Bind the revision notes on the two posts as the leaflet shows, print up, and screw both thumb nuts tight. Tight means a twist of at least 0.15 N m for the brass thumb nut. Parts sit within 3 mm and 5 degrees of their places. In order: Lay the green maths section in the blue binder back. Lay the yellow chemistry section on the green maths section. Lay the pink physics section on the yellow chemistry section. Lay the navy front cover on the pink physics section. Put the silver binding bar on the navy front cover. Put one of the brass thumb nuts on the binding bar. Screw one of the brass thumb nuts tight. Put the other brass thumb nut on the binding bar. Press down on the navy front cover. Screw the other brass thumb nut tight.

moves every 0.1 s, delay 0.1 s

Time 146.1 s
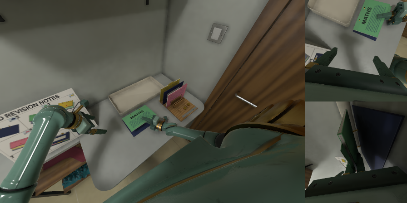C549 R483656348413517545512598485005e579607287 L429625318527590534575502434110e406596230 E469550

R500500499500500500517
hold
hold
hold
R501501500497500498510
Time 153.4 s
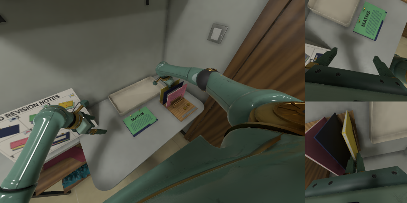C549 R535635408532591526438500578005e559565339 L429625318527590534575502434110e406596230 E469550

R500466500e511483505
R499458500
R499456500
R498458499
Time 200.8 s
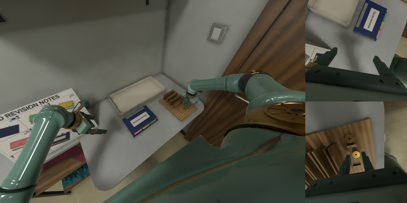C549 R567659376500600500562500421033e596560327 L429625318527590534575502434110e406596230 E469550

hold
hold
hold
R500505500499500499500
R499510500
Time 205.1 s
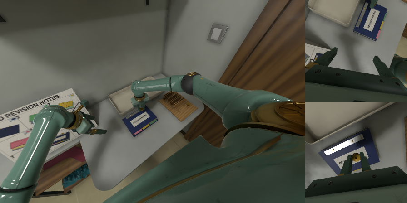C549 R479650362500600499587500549024e541569336 L429625318527590534575502434110e406596230 E469550

R464508496501483500500
R469507497501487501500
R474507499501490501500
R482506502501493500500
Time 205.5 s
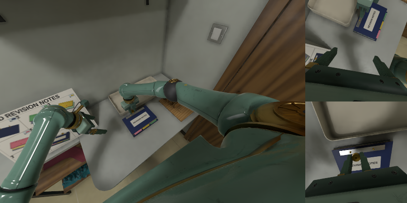C549 R464654360500600500572500569024e522572329 L429625318527590534575502434110e406596230 E469550

R488505503500496500500
hold
hold
hold
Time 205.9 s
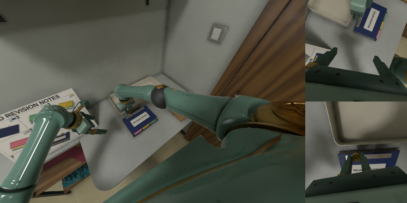C549 R458656361500600500567500574024e511572321 L429625318527590534575502434110e406596230 E469550

hold
hold
R503501497
R507503493
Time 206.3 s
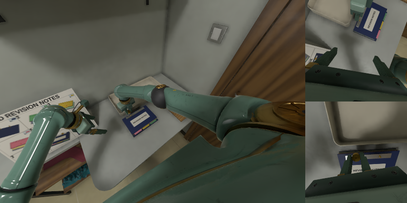C549 R458656361500600500567500574024e511572321 L429625318527590534575502434110e406596230 E469550

R508503492
R506503494
R503503496
R502503498
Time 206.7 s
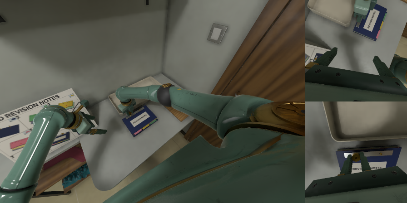C549 R460657358500600500567500574024e517573325 L429625318527590534575502434110e406596230 E469550

R501503499
R501504500
R500504499
R500504500
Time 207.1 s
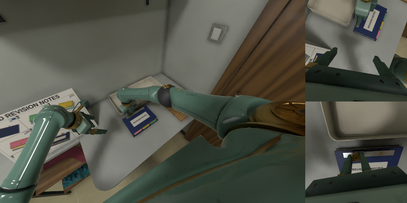C549 R461659358500600500567500574024e517574324 L429625318527590534575502434110e406596230 E469550

hold
R500500500
hold
hold
R500500500
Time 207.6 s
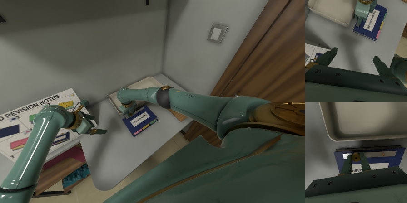C549 R461660358500600500567500574024e516575323 L429625318527590534575502434110e406596230 E469550

R500501500
hold
hold
R500501500501524500500 L502501501500499500460
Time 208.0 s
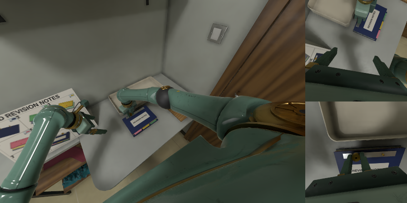C549 R461660358500600500567500574024e516575323 L429625319527590534575502434110e406596230 E469550

R500501500501548500500 L505503501500497499460
R500501500500558500500e498498500 L510507503499493499460
R500501500500559500500 L515511504499490498460
R499501500500559500500 L521514506499488497460
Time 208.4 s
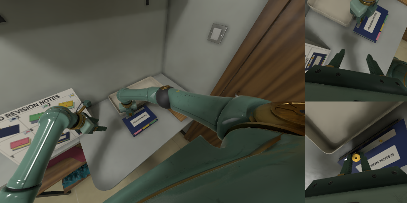C549 R461660358500600500598500517024e516575323 L432627320526590535580501439053e408597231 E469550

R499501500500559500500 L524516507500486497462
R499501500500559500500 L527519508500485497500
R500501500500560500500 L529521508500485497500
R500501500501560500500e501498503 L530522508500484496500
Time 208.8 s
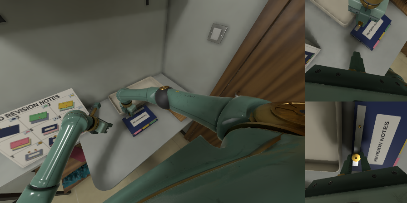C549 R461660358500600500577500436024e515575323 L442635323522589539590496457000e416602231 E469550

R500501500501555500500 L531523508500484496500
R500501500500535501500 L530523509500485496500
R500501500500510501513 L530523509500485496500
R500501500500479500500 L528523508501485496500
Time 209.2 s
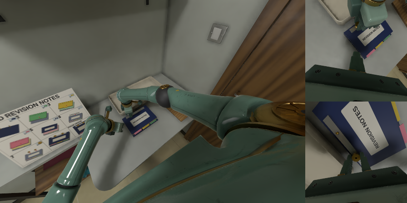C549 R461660358500600500525500403028e516574324 L455645326518588543597491479000e428606232 E469550

R499500499500454500500 L525522507501485495500
R500499499500443500500 L522520505501487496500
R501498500500441500500 L518517504501489497500
R501499500500440500500e501498501 L512515503501492498500
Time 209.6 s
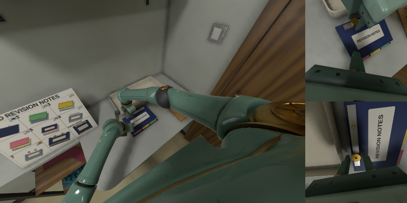C549 R461660358500600500579500439037e516574323 L466654329514587547599485498000e439608232 E469550

R500499499500441500500 L507513502500495498500
R500499499500441500500 L503511500500498499500
R500500500500441500500 L500508500
R500500500500441500500 L500505500
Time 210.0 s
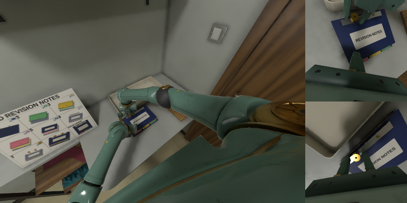C549 R461660358500600500598500522037e516574324 L469660330513587548598483505000e443609233 E469550

R500500500500441500500
R500499500500441500500
R500499499500441500500e499498501 L500499499
R500500499500440500500
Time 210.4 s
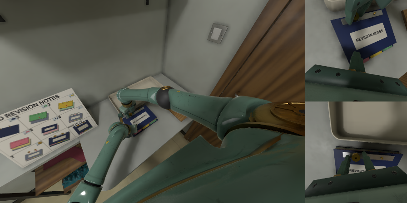C549 R461660358500600500546500589037e516575323 L468660330513587548598483505000e443609233 E469550

R500499500500441500500
R500500500500441500500
R500499500500441500500
R501500499500441500500
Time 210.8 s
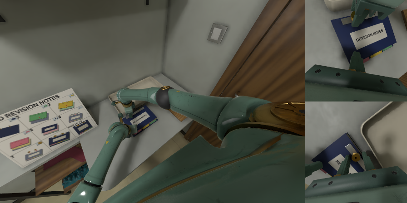C549 R461660358500600500461500592037e516575323 L468660330513587548598483505000e443609233 E469550

R501500500500441500500
R500500500500441500500e500498501
R499499499500441500500
R500499500500441501500
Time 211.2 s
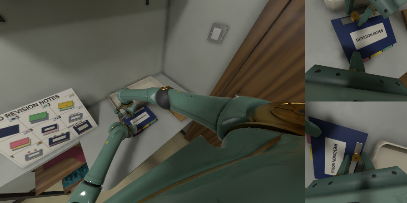C549 R461660358500600500404500530037e516575323 L468660330513587548598483505000e443609233 E469550

R500500500500441501500
R501500500500440500500
R500499500500440500500
R500500499500441500500e500498500
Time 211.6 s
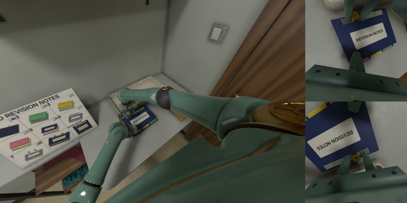C549 R461660358500600500416500445037e516575323 L468660330513587548598483505000e443609233 E469550

R500500499500445501500
R500499500500465501500
hold
hold
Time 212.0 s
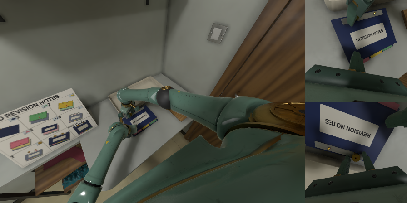C549 R461660358499600500465500406037e516575323 L468660330513587548598483505000e443609233 E469550

hold
R500500500500524500463 L500501500
R500500500500548500500 L501502500
R500500500500559499500 L501503500
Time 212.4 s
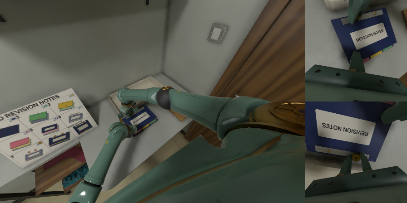C549 R461660358499600500445500417024e516575323 L468661330513587548598483505000e443609233 E469550

R500499500500559499500 L500503500
R500499500500559500500e500497502
R500499500501560500500
R500499500501560500500
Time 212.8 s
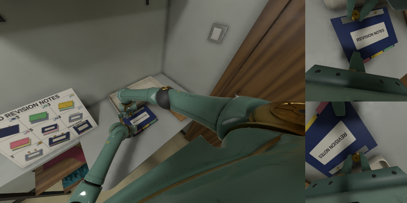C549 R461660358499600500401499489024e516575323 L468662330513587548598483505000e443609233 E469550

R500499499500559500500 L500500499
R500499499500559500500
R500499499500559500500
R500499499499559500500e498497501
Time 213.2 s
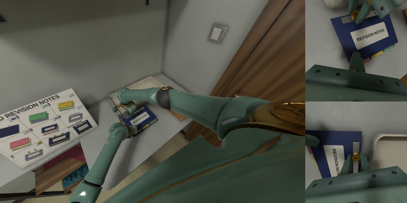C549 R461660358500600501428499569024e516575323 L468662330513587548598483505000e443609233 E469550

R500499499499559500500
R500499500500559500500
R500499500500559500500
R500499499500559500500
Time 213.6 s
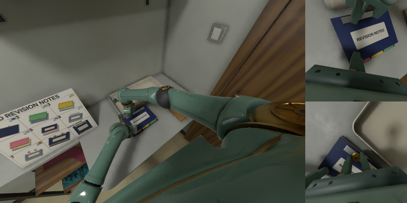C549 R461660358500600500507500600024e516575323 L468662330513587548598483505000e443609233 E469550

R500499499500559500500
R500499500500559500500e499497501
R500499500500559500500
R500499500500559500500
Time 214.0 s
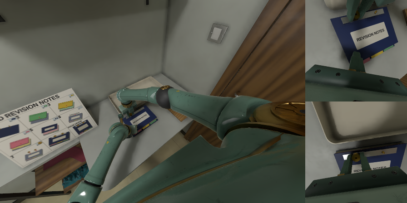C549 R461660358500600500581500559024e516575323 L468662330513587548598483505000e443609233 E469550

R500499499500559500500
R500499499500560500500
R500499499500559500500
R500499499500559500500e500497502
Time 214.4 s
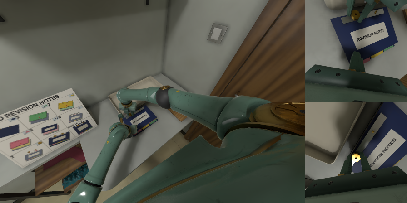C549 R461660358500600500597500475024e516575323 L468662330513587548598483505000e443609233 E469550

R500499500500559500500
R500499500500559500500
R500499500500555500500
R500499500500535500500
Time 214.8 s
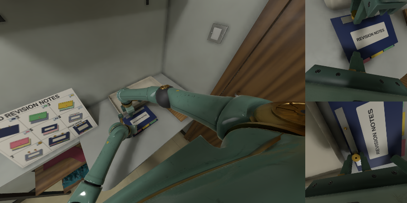C549 R461660358500600500544500410024e516574323 L468662330513587548598483505000e443609233 E469550

R500499500500509500512
R500499500500478500500
R500499499500454500500
R501500499500443500500
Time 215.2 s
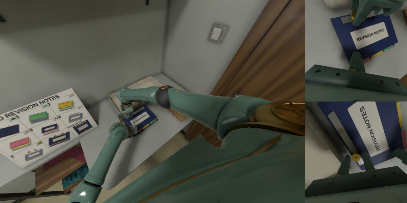C549 R461660358500600500547500411036e516574323 L468662330513587548598483505000e443609233 E469550

R501500500500441500500e500498501
R500499500500441500500
R500499500500441500500
R500500499500440500500
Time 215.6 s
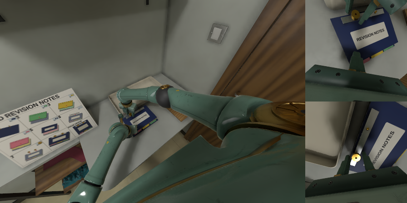C549 R461660358500600500598500478036e516574323 L468662330513587548598483505000e443609233 E469550

R501500499500440500500
R500499499500441500500
R500499500500441500500
R500500500500441500500e498498500
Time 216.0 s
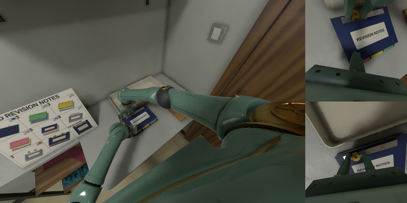C549 R461660358500600500579500561036e516575323 L468662330513587548598483505000e443609233 E469550

R501500500500441500500
R500499500500441500500
R500500499500441500500
R500500500500441500500
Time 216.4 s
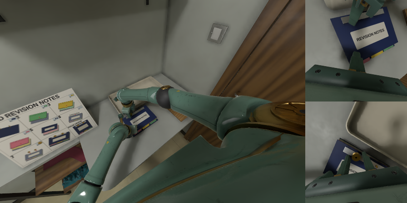C549 R461660358500600500503500600036e516575323 L468662330513587548598483505000e443609233 E469550

R500499500500441500500
R500499500500441500500
R500499500500441500500e500498501
R500500499500441500500
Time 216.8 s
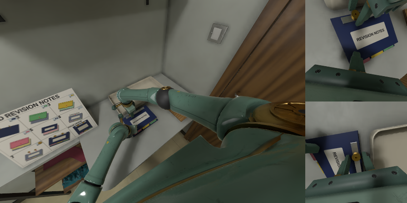C549 R461660358500600500426500567036e516575323 L468662330513587548598483505000e443609233 E469550

R500500500500441501500
R500500500500440501500
R500499500500440500500
R500499500500441500500
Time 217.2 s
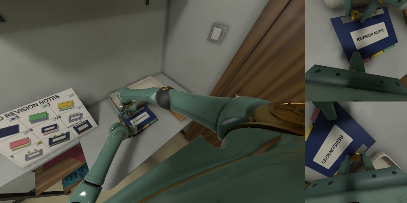C549 R461660358500600500401500485036e516575323 L468662330513587548598483505000e443609233 E469550

R500500499500441500500e501497500
R501500499500441501500
R500499500500445501500
R500500500500465500500
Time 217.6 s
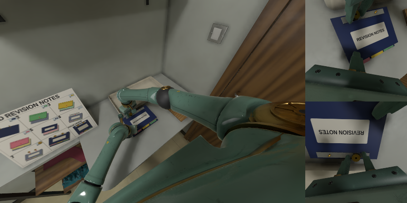C549 R461660358500600500447500415036e516575323 L468662330513587548598483505000e443609233 E469550

hold
hold
hold
R500499500500524500464 L501501500
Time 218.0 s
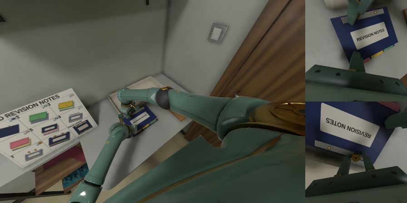C549 R461660358500600500466500406036e516575323 L468662330513587548598483505000e443609233 E469550

R500499500500549500500 L500502500
R500499500500559500500 L500503500
R500499500500559500500 L500504500
R500499500500559500500e501497502
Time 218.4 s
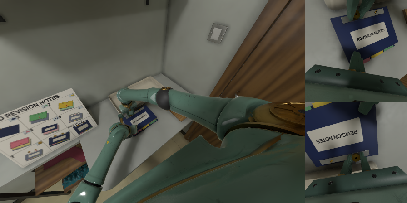C549 R461660358500600500415500448023e516576323 L468662330513587548598483505000e443609233 E469550

R500499500500559500500 L500504499
R500499500500560500500
R500499500500560500500
R501499500500559499500
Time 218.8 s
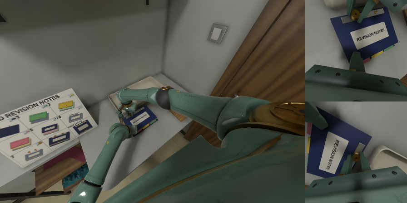C549 R461660358499600500405499532023e516575323 L468662330513586549598483505000e443609233 E469550

R501499500500559499500
R501499500500559500500e500497502
R501499500500559500500
R501499499500559500500
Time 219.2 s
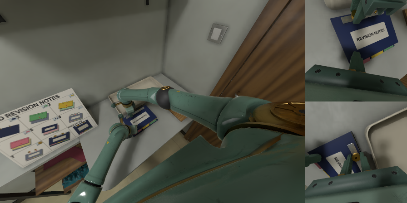C549 R461661358500600501464499593023e516575323 L468662330513586549598483505000e443609233 E469550

R500499499500560500500
R500499499499560500500
R500499499499559500500e499498501
R500499499500559500500
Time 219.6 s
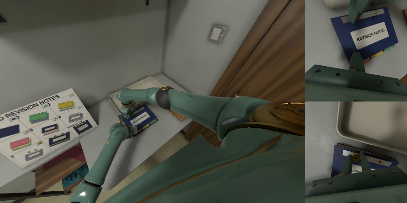C549 R461661358500600501549500587023e516575323 L468662330513586549598483505000e443609233 E469550

R500499499500559500500
R500499499500559500500
R500499499500559500500
R500499499500560500500e499497502
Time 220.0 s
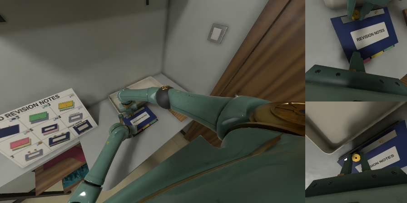C549 R461661358500600501598500519023e516575323 L468662330513586549598483505000e443609233 E469550

R499499499500560500500
R499499499500559500500
R499499499500559501500
R499499499500559501500
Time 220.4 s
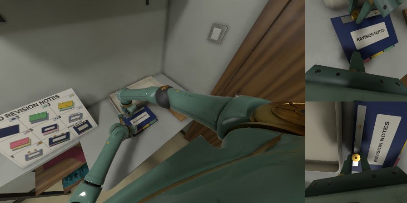C549 R461661358500600501577500436023e515574323 L468662330513586549598483505000e443609233 E469550

R499499499500555501500
R499499499500535500500
R499499499500510500513
R499499499500478500500e500497502
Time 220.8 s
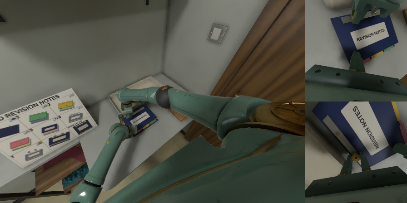C549 R461661358500600501524500403025e516575323 L468662330513586549598483505000e443609233 E469550

R500499500500453500500
R501499501500442500500
R501500500499441500500
R500500500500441500500
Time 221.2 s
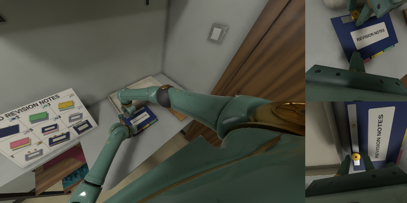C549 R461660358500600501579501439036e516574324 L468662330513586549598483505000e443609233 E469550

R500500500500441500500
R500500500500441500500
R500500500500441500500e498498499
R500500500500441500500
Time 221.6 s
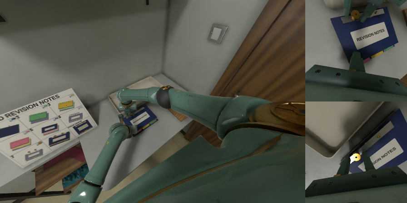C549 R461660358500600500598500521036e516575323 L468662330513586549598483505000e443609233 E469550

R500499501500441500500
R500500500500441500500
R500500500500441500500
R500500500500441500500
